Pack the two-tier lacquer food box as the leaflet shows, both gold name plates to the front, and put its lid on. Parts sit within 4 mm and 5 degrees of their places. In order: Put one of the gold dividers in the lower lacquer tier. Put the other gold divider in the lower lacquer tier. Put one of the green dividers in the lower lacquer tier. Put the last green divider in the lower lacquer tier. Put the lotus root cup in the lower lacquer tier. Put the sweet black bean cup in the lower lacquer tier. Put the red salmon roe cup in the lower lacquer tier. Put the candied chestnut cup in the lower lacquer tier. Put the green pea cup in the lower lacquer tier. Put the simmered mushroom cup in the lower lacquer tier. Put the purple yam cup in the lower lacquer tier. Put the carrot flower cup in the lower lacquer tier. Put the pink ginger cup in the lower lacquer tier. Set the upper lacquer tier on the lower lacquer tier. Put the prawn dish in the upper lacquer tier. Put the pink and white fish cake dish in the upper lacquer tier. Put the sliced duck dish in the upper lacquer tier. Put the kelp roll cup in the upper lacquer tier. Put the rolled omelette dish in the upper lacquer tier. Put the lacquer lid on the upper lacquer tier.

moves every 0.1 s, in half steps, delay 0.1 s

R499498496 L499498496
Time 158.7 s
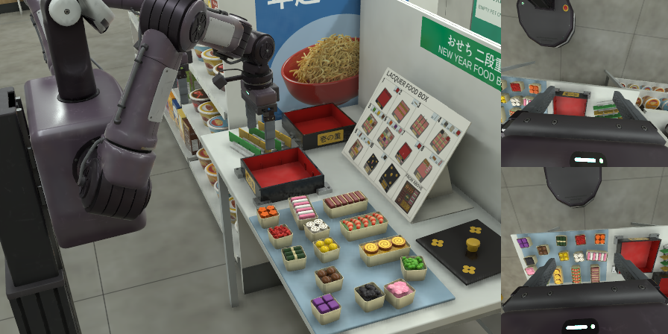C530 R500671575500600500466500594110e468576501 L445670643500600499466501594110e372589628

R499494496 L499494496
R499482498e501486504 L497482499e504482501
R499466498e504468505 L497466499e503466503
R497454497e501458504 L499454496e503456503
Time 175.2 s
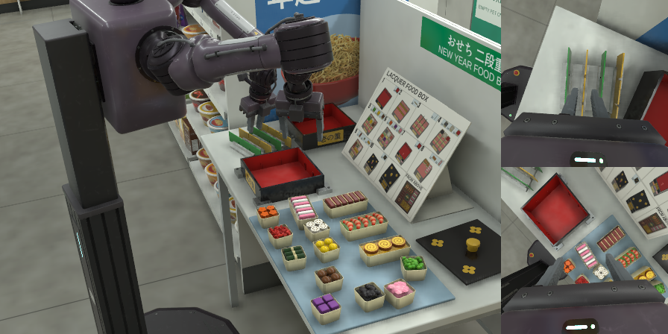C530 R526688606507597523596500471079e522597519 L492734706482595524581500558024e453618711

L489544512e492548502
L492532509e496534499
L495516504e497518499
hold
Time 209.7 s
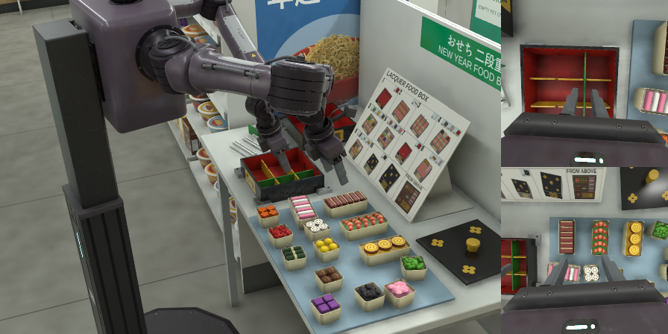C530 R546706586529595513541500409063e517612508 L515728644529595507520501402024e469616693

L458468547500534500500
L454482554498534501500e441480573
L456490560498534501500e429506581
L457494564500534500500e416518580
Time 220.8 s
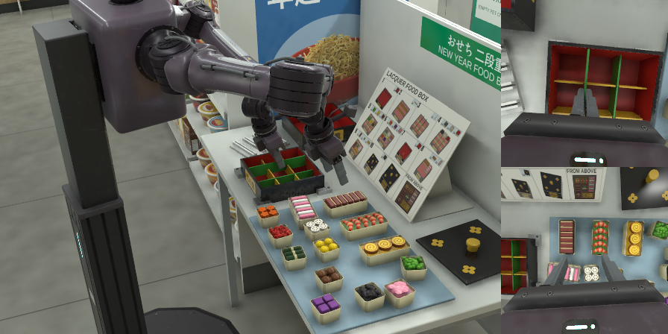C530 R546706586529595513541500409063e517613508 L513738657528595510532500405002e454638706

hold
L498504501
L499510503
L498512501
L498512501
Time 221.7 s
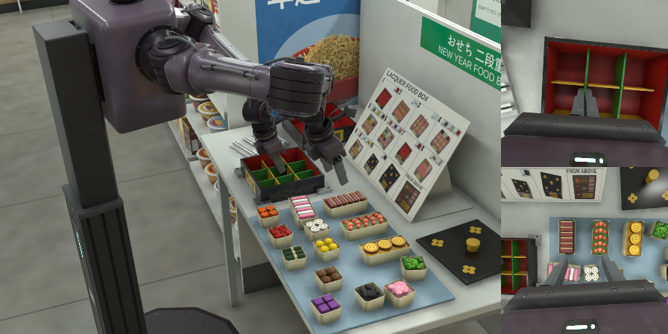C530 R546706586529595513541500409063e517613508 L513742658528595509532500405002e454640705

hold
L498500501500498500522
hold
L496500501500500500500
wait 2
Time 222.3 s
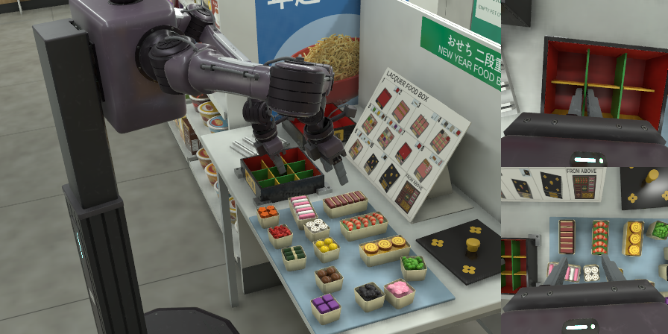C530 R546706586529595513541500409063e517613508 L513742658528596510532500405023e454640705

hold
R497498499500502500500 L497494499
R496500499501508502500 L496474499
R493504498499516503500 L494450500
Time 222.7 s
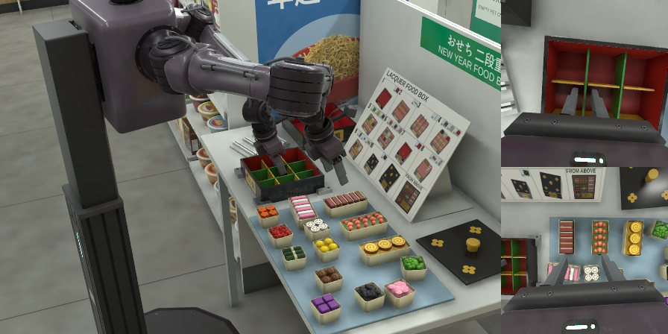C530 R546706585529595513539500408063e517613508 L512740657528596510532500405024e454639706

R490508495497524505500 L492426509500490500500
R489512493497530505500 L495414525500480500500
R489514491498534507500 L509430556502476499500
R489512491498536507500 L520456586502476499500
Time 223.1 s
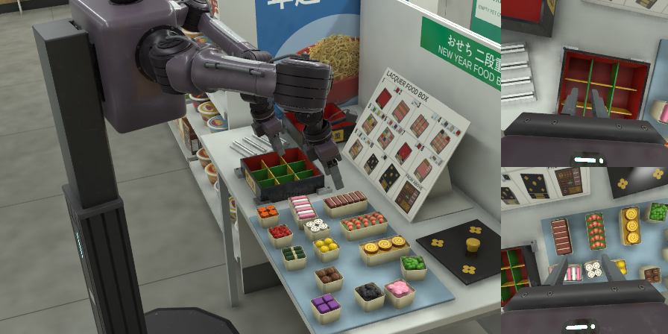C530 R544709584527596505517500402063e521613513 L513724664527595513544500410024e452632710

R487512493500534506500e516496524 L526472599500474500500
R487512492500534506500 L529476602499474498503
R487512492500534506500 L527478601501474497500
R487514492500534508500 L527476601502474499500e491476511
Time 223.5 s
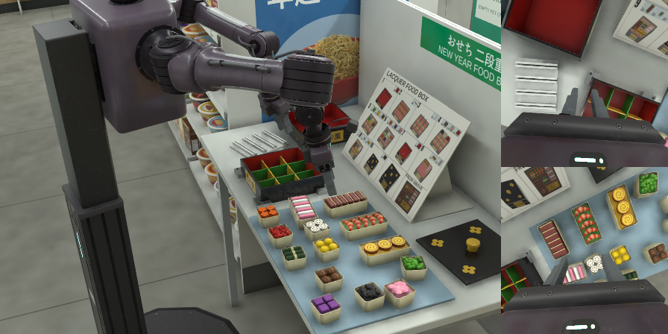C530 R542712582522598498491500400063e523613517 L519719686525595519561500420024e446628715

R487514492500534508500 L527474601502476499500e497478505
R487512492502534506500 L528476598502476499500
R487512492502534506500 L526478599502474499500
R487512493502534508500 L526476599501474497500
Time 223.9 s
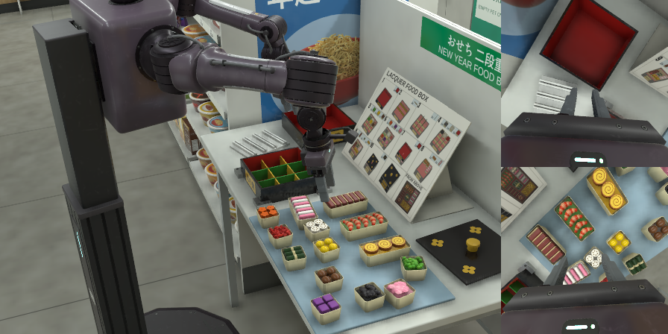C530 R539716580515599494464500407063e524614518 L526713708520595524575501434027e445624716

R487512493504534507500 L527476601501476497500
R487512493504534505500 L526476599502476499503
R487512493504536505500 L525476595500474500500
R487514493504536507500 L524478591500476500500
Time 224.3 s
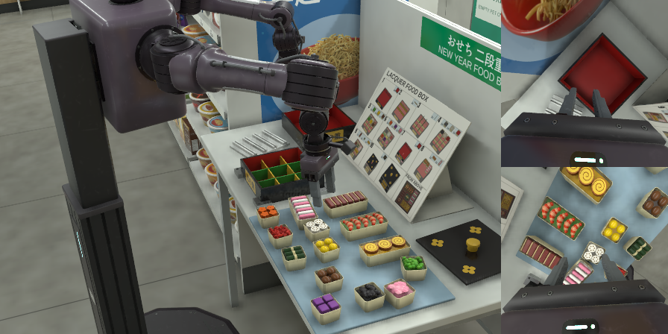C530 R537719579509599494440500420063e524616518 L532709731516595528587500450030e450622713

R489512493504534505500 L520482571502486499500
R487512493506534505500 L513486548
R486512494506534505500e498502492 L504490526
R487512493506534505500e496504495
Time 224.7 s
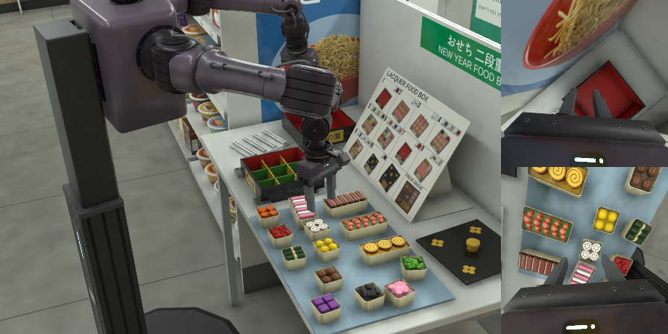C530 R535722577503600496421500438063e523618516 L536706742514595529589501455030e455622709

R490512495506532505500e496506493
R488512495507530502500e493506492
R487514493504522501500
R487516492503512501500
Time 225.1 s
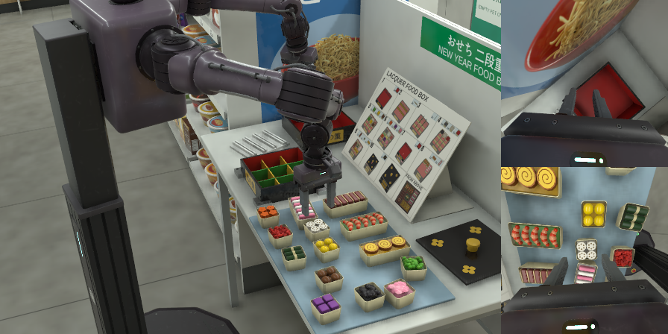C530 R533725576500600500410500457063e521619513 L536706742514595529589501455030e455622709

R490510495
hold
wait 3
L495500497
hold
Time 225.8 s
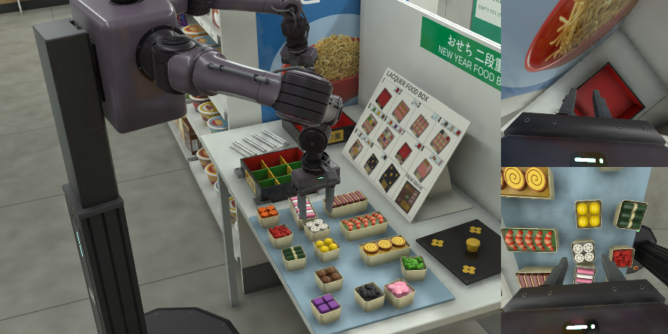C530 R532727575500600500409500459063e520619512 L536706742514595529589501455030e455622709

hold
hold
R500508500
R500516500
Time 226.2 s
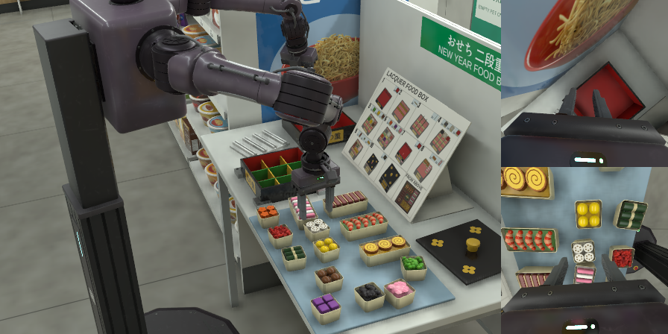C530 R532727575500600500409500459063e521620513 L536706742514595529589501455030e455622709

R500516500500498500500
R500516500499498498497 L496498499
R497516499499498498500
R497516499500498500500
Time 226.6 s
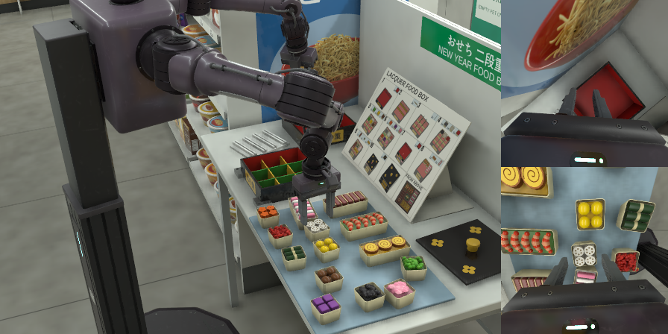C530 R532731575500600500409500458063e521621514 L536706742514595529589501455030e455622710

R500516500
R498516501500498500497
R498516501
R498514501502500499497
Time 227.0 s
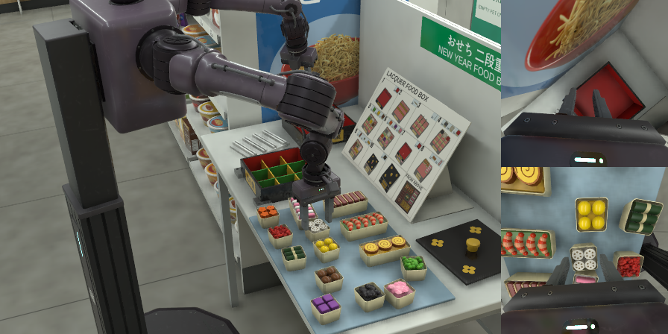C530 R532736575500600500410500456057e522623515 L535706742514595529589501455030e455622710

R498508501
R497500499499500498497
hold
R498498501500500500500
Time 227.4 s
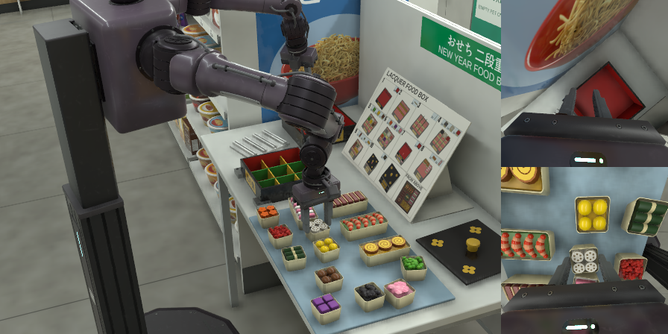C530 R532737575500600500410500456052e522623515 L536706742514595529589501455030e455622710

hold
hold
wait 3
R498474501
R498450501
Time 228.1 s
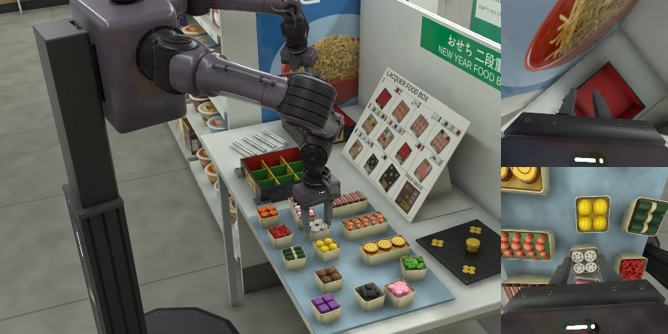C530 R532736575500600500410500457051e522623515 L536706742514595529589501455030e455622710

R498432507500494500500
R495426518500488500500
R495444539500478500500e519478528
R494472554498468501500
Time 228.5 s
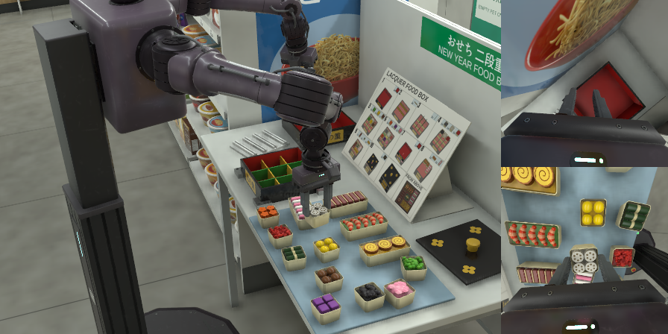C530 R532722578500600501413501451052e522618514 L535706742514595529589501455030e455622709

R495490564498464501500
R494498569500466500500
R494498567502466499500
R493498565500464500500
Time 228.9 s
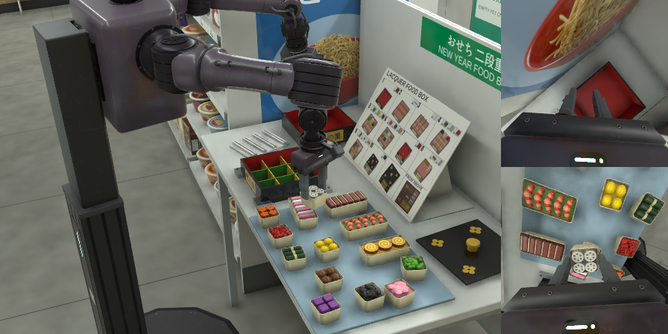C530 R531720593500600500429500429052e529617528 L536706742514595529589501455030e455622709

R491498566500464500500
R494498567502466499500e519498574
R495500566502466499500e515496575
R494500567500466500500
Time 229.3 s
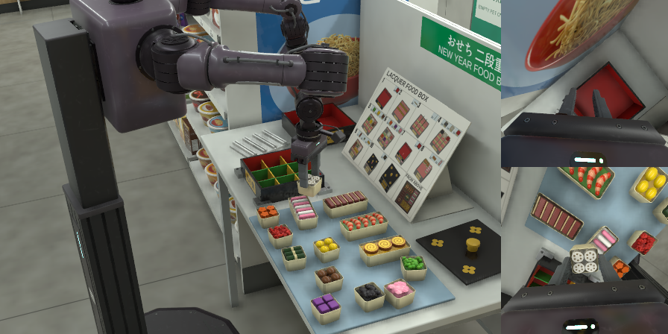C530 R530720608500600500451500413051e533617544 L535706742514595529589501455030e454622710

R493498565500466500500
R493498565502464499500
R495498566501464497500
R495498564500466500500
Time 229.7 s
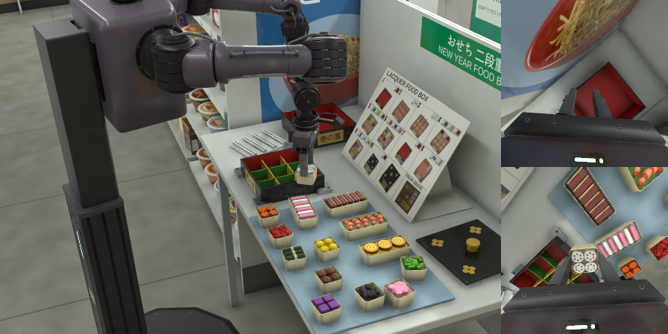C530 R529720623500600500477500403051e534617559 L535706742514595529589501455030e454622710

R493498565500466500500
R493500565502464499500
R495500564502464499500
R495498564500466500500e481494573
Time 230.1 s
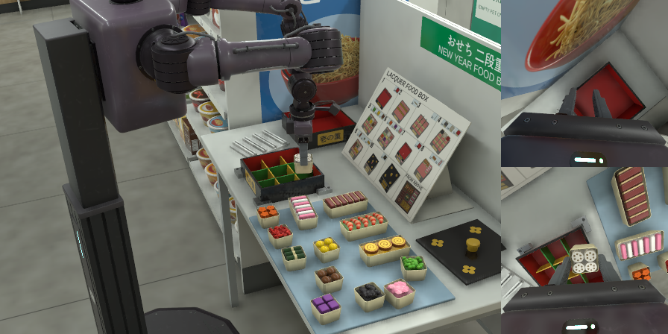C530 R528720638500600500504500400051e532617573 L535706742514595529589501455030e454622710

R494500563500466500500
R495502558502468499500
R497510543502478499500
R496516528502488499500
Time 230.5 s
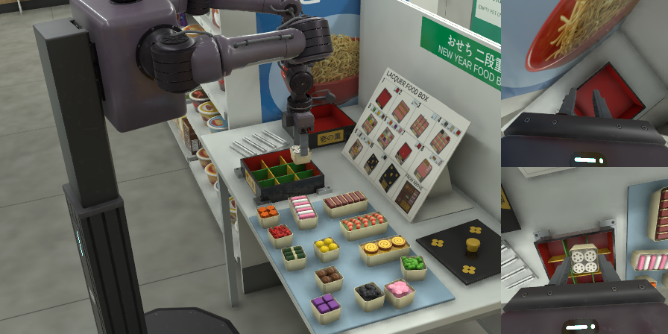C530 R527721652500600500529500404051e527617587 L535706743514595529589500455030e454621710

R498512513
hold
hold
hold
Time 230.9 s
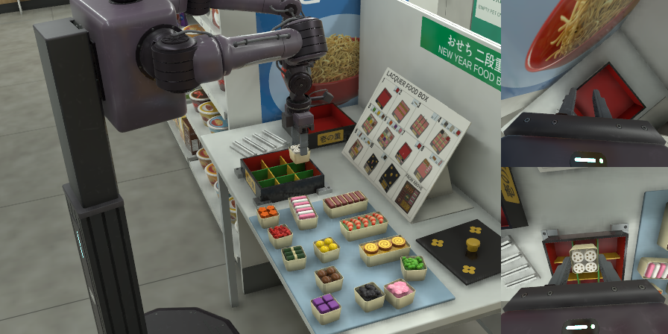C530 R527723655500600500532501405051e526618589 L535706742514595529589500455030e454621710

hold
hold
R501498496
R500498494 L497498497
hold
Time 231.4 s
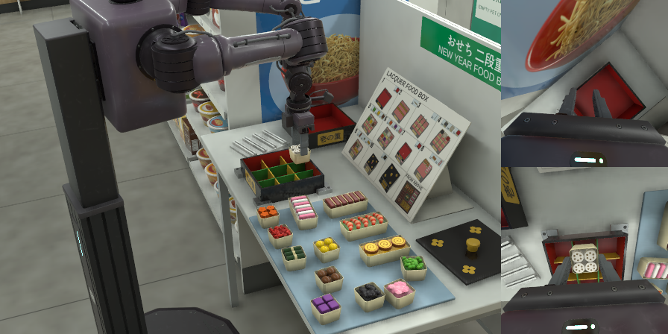C530 R527723654500600501532501405051e526618588 L535706743514595529589500455030e454621710

hold
hold
R501500497497500499500
R501506497
R499522496
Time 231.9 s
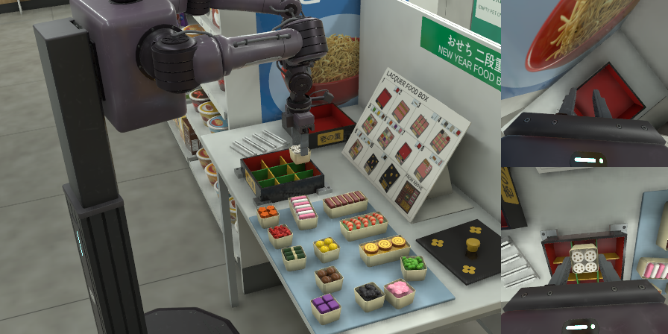C530 R527724654500600500532500405051e526619589 L535706743514595529589500455030e454622710

R499538496
R499544496
R499544496
R497534499
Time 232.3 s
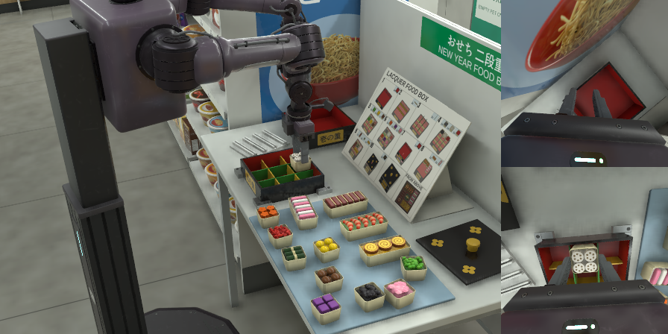C530 R527732654500600499532499405051e524625591 L535706743514595529589500455030e454622710

R497520499500500500506
R499508496
hold
hold
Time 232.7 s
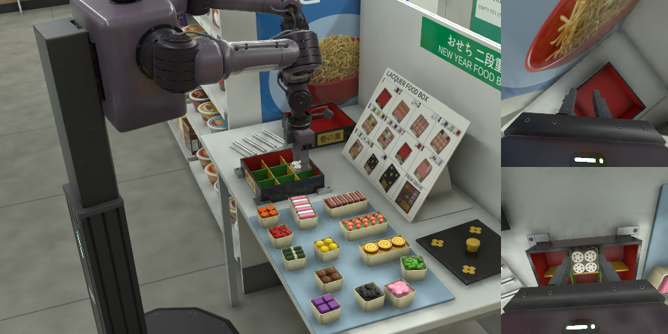C530 R527737654500600499532499405051e524627592 L535706743514595529589500455030e454621710

hold
hold
hold
hold
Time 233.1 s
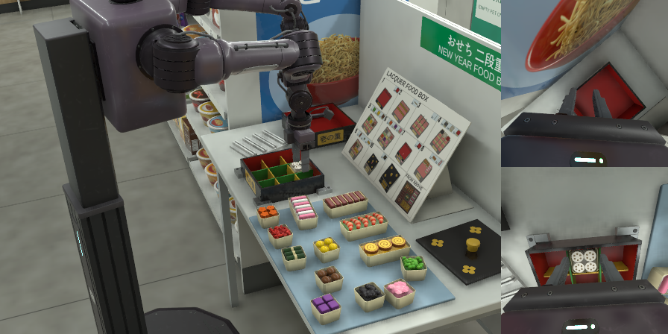C530 R527737654500600499532499405057e524627592 L535706743514595529589500455030e454622710

hold
hold
R499474496
R500450492
R505444463500498500500
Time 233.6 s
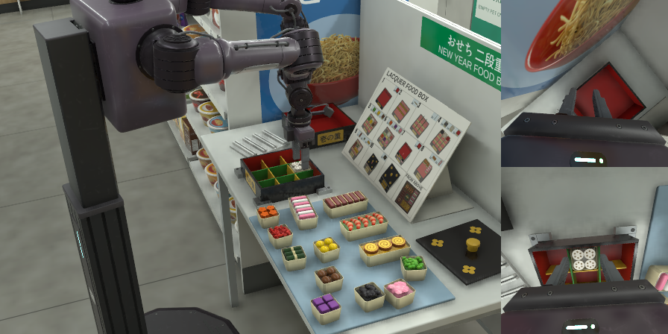C530 R527731654500600499532499405057e525623590 L535706743514595529589500455030e454621710

R512452429
R517470407500498500500e531468419 Le510506491
R518490396e526476415 Le508506491
R517500394500498500500e520482414
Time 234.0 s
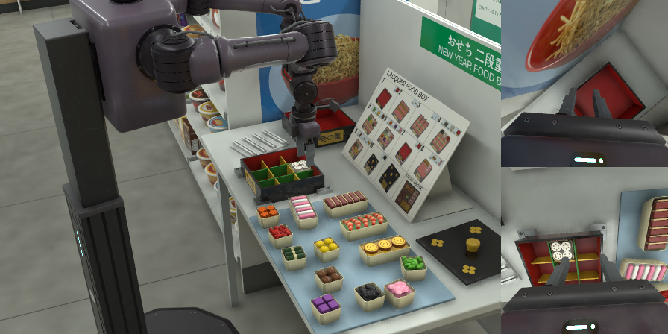C530 R531725635501600499533499406057e532616572 L535706742514595529589501455030e454622710

R517500394500498500503
R519500393500498500500
R517500394501498502500
R517500394500498500500e493506402
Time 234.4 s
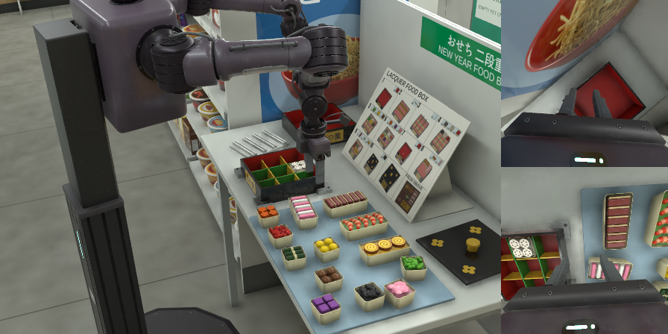C530 R535725612500600500535500406057e534613550 L535706742514595529589501455030e454622710

R519502393498498501500e485514398
R519502392498498501500e477518398
R517500394500498500500e470512404
R518500396500498500500e465504413
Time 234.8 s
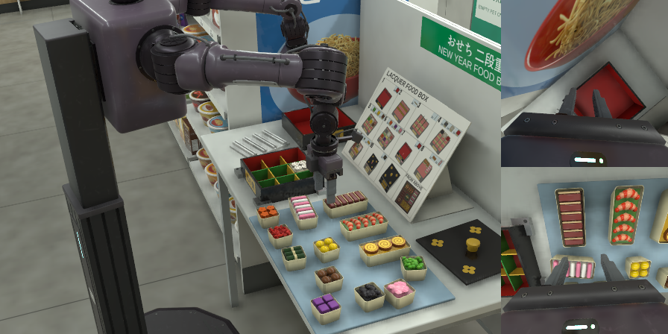C530 R540725588500600500536500407060e528616526 L536706742514595529589501455030e454622710

R518502396e457510417
R518500396500498500500 Le508496491
R518500396498496501500e450504432
R520500395e453506441
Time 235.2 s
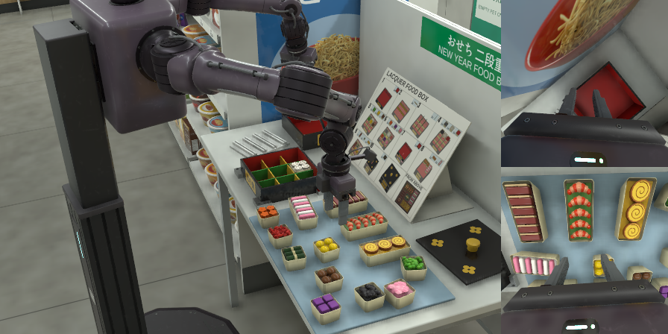C530 R545726565500600500538500408060e517617508 L536706742514595529589500455030e455621709

R517502394
R519500398499498498500
R516500397
R518500396500498500500
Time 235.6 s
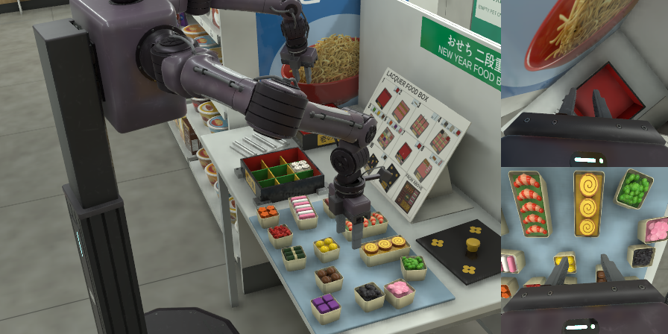C530 R549726541500600500539500408060e505618496 L536706742514595529589501455030e455621709

R518500396500498500503
R517500400500498500500
R517498407
R512498425499498498500
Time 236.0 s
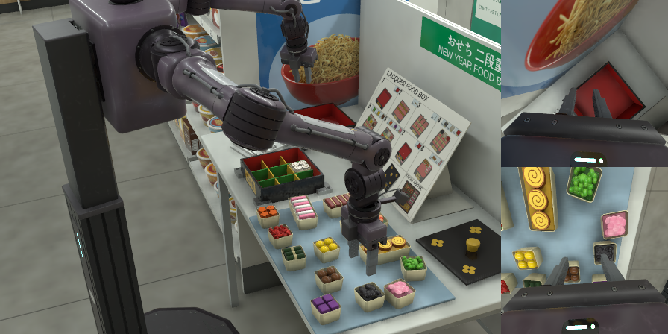C530 R554727519500600500540500409060e497618490 L535706742514595529589501455030e455621709

R507498448
R502498474
R500498494
hold
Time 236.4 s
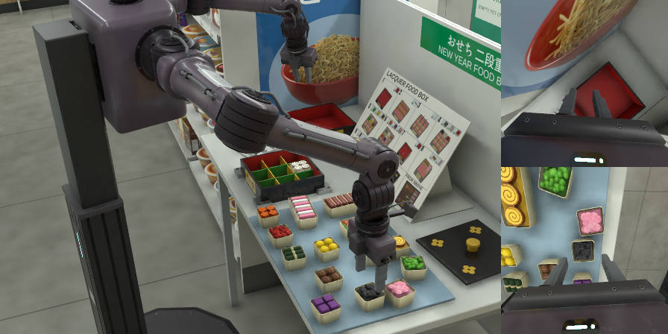C530 R555727511500600500541500409063e495618489 L535706742514595529589501455030e455621709

hold
hold
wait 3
R497496505
hold
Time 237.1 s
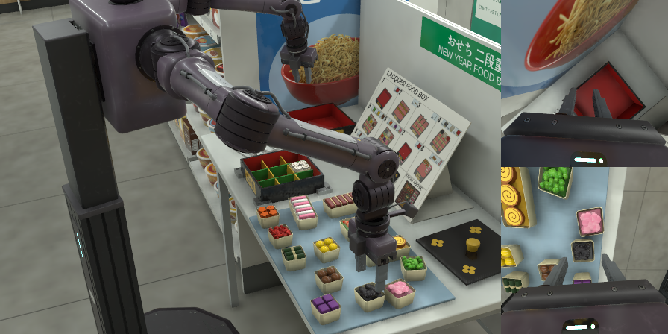C530 R555727511500600500541500409063e495618489 L535706742514595529589501455030e455621709

hold
R496498501
hold
R496500501500500500497
R498506501500500500496
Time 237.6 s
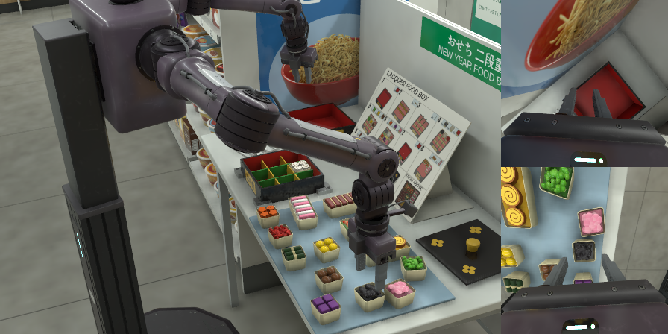C530 R555727512500600500541500409063e495618489 L535706742514595529589501455030e455621709

R498512501
R498514501
R498516501500502500500
R496516501
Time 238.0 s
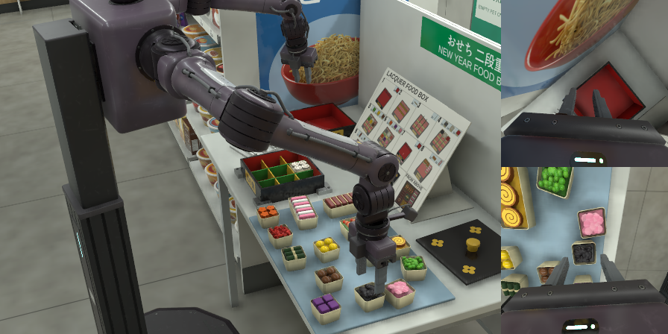C530 R556730512500600500540500409059e497619491 L535706742514595529589501455030e455621709

R497514503
R498514501
R498516501500500500497
R498516501
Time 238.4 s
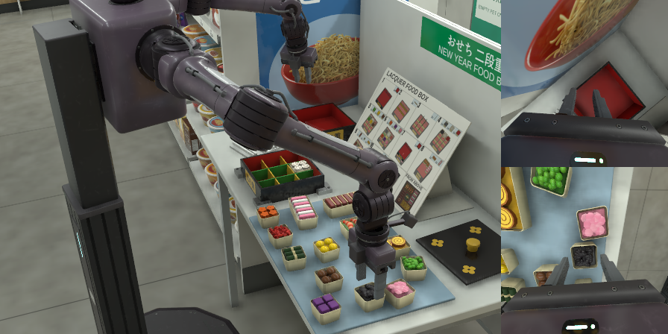C530 R556734512500600500540500409056e500619492 L535706742514595529589501455030e455621709

R496514501500500500497
hold
R498500501500500500497
hold
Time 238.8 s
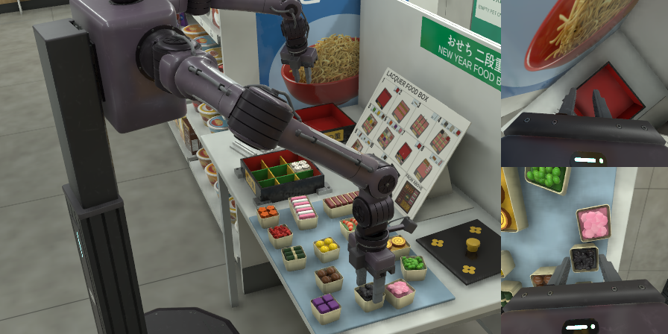C530 R555737512500600500540500408052e501619493 L535706742514595529589501455030e455621709

hold
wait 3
R498474501
R497446503
R494426514
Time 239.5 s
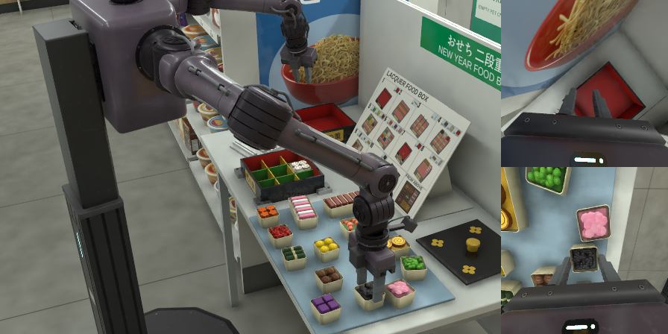C530 R556733512500600500540500409052e498619491 L536706742514595529589501455030e455621709

R489418533
R482444564498502501500
R478478593
R478494603500502500500
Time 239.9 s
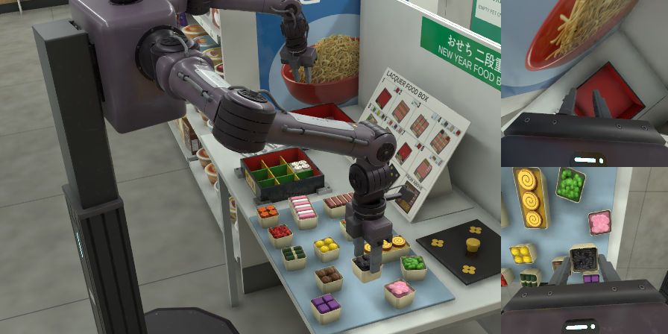C530 R553720523500600500540500408052e496618490 L535706742514595529589501455030e455621709

R478498603
R476500604500502500500
R473498603
R475498602e558498547
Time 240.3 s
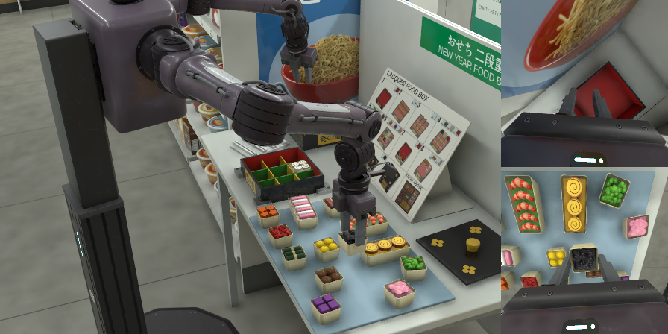C530 R548720546500600499538499408052e506618497 L536706742514595529589501455030e455621709

R476498604502502499500e564496558
R478498603
R477498601500502500500
R475498602
